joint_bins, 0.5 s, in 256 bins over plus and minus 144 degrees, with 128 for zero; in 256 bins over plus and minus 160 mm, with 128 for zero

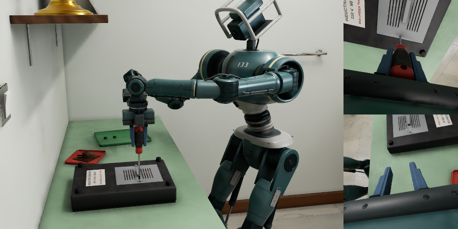R joints 20 47 4 103 -85 95 -52, 443 -282 231, 20 74 -65, 97 -26 1, 36. L joints 90 7 -86 44 -93 92 -74, 613 86 214, 0 -1 -100, -94 34 0, 31. Torso joints 415. Base. Camera 1178 1298 659, -49 -84 -25, -86 50 -1

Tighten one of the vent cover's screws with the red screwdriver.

128 128 128 128 128 128 128 84 128 128 128 128 127 128 182 1 128 128 128 128
